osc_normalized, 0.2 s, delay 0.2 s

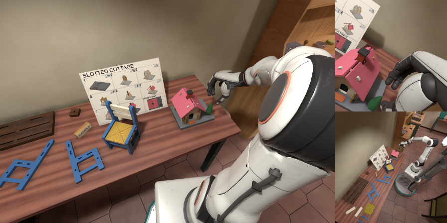R 533 -151 175, 4 10 -99, 97 24 6, 40, tips 21 36 177, 33 97 179, 9 97 178, -14 57 94, -31 55 85. Base. Camera 16 148 726, 63 -7 -78, -10 -99 0

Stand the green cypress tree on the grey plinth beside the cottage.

[-0.001, 0.002, 0.062, 0.011, 0.018, -0.004, -0.17, 0.000, -0.029, 0.000, 0.000, 0.033, 0.000, 0.000, 0.022, 0.000, 0.000, 0.000, 0.000, 0.000, 0.000, 0.000, 0.000, 0.000, 0.000]
